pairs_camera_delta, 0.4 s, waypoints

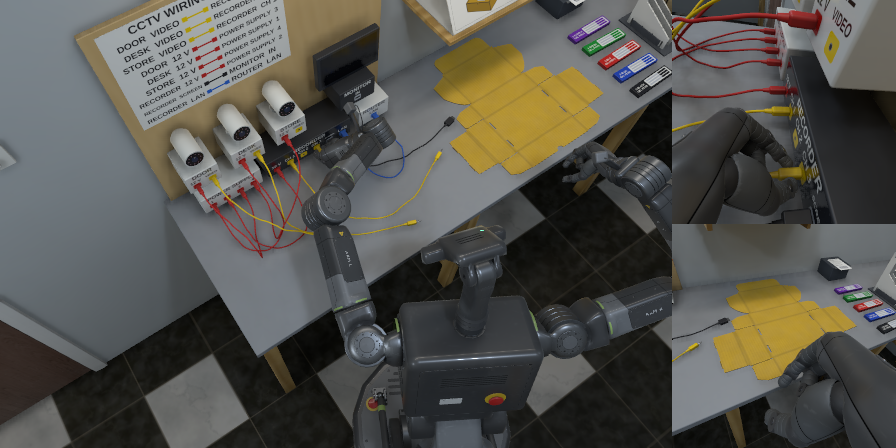R 561 -129 1380, -44 32 84, 19 -88 44, 14, tips 15 26 125, 15 67 125, 6 43 74, -10 40 66, -21 39 60. L -45 -219 1683, -40 -18 90, 72 -66 20, 2, tips 12 -36 124, 16 -60 126, 6 -45 63, -10 -43 56, -22 -42 51. Base. Camera 2246, -3 -45 -89

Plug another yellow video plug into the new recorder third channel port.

R: position x=+0 y=+0 z=+0 rotation rx=+0.0 ry=+0.1 rz=+0.0 thumb thumb_x=+0 thumb_y=-1 thumb_z=+0 index index_x=+0 index_y=-1 index_z=+0 middle middle_x=+0 middle_y=+0 middle_z=+0 ring ring_x=+0 ring_y=+0 ring_z=+0 little little_x=+0 little_y=+0 little_z=+0 | L: position x=+0 y=+0 z=+1 rotation rx=+0.0 ry=+0.1 rz=+0.0 grip=+12 thumb thumb_x=+1 thumb_y=+9 thumb_z=+0 index index_x=-1 index_y=-9 index_z=-1 middle middle_x=+0 middle_y=-1 middle_z=+4 ring ring_x=+0 ring_y=+1 ring_z=+2 little little_x=+1 little_y=+3 little_z=+3 | base forward=+0 left=+0 turn_left=+0.0
